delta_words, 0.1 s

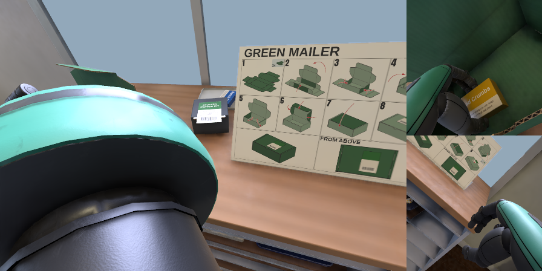R 414 325 -112, 5 94 33, 12 -33 94, 31, tips 15 24 125, 24 70 125, 6 70 125, -10 40 66, -21 39 60. L -464 401 539, -6 100 3, -53 0 -85, 46, tips 15 -12 124, 24 -73 126, 6 -73 125, -10 -42 56, -22 -42 51. Base. Head 62 38. Camera 422, -8 66 75, 99 12 0

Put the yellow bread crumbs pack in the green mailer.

R right 0 open 1t500500500i500501500r500500500l500500500 L right 0 open 4t500502500i500497500m500497500r500500500l500500500 B500500500 E500500
